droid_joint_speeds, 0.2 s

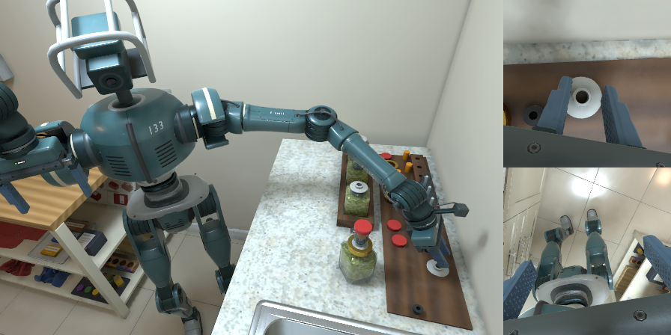R joints 144 41 -103 110 -44 98 -111, 321 -147 396, 0 0 -100, 0 -100 0, 110. L joints 78 68 -97 53 -103 44 37, 541 682 61, 42 37 -83, 66 -75 0, 31. Torso joints 486. Base. Camera 855 146 761, -77 16 -61, 29 95 -11

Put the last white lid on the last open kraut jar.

[0.00, 0.00, 0.00, 0.00, 0.00, 0.00, 0.00, 0.00, -0.23, -0.13, -0.01, -0.19, 0.08, -0.23, 0.00, 0.73, 0.000, 0.000, 0.000, 0.00]
